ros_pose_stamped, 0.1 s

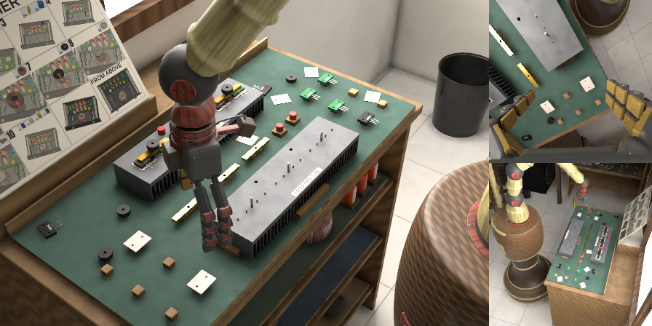R 491 -215 126, 0 0 -100, -11 99 0, 132. Base. Camera 616 502 890, -20 -72 -67, -96 28 -2
pose: {position: {x: 0.4907, y: -0.2149, z: 0.1261}, orientation: {x: -0.053, y: 0.999, z: -0.001, w: 0.001}}
gripper: {position: 0.1320}
base: {forward: 0.0000, left: 0.0000, turn_left: 0.000}

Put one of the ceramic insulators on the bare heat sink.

pose: {position: {x: 0.5006, y: -0.1870, z: 0.1087}, orientation: {x: -0.192, y: 0.981, z: 0.000, w: 0.000}}
gripper: {position: 0.0920}
